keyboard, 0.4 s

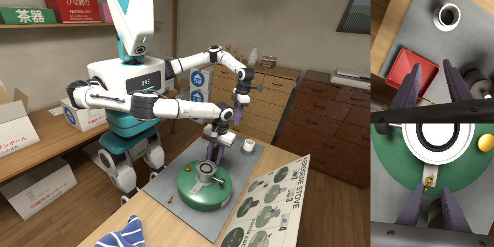R 162 580 597, 0 100 0, -82 0 57, 34. L 301 499 827, 0 100 0, 4 0 -100, 42. Base. Camera 682, 3 54 84, 100 -5 0

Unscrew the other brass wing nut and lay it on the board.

R> a3 f5 s17 q2
